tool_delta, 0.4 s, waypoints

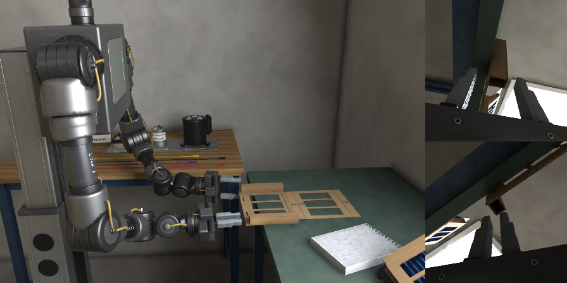R 61 579 994, 99 0 11, -10 -36 93, 13. L 79 590 1233, 99 1 -17, 1 -100 0, 54. Base. Camera 602, -1 31 95, 100 2 0

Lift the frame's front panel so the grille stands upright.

R458463487486512585510 L499500535500500500500 B500500500
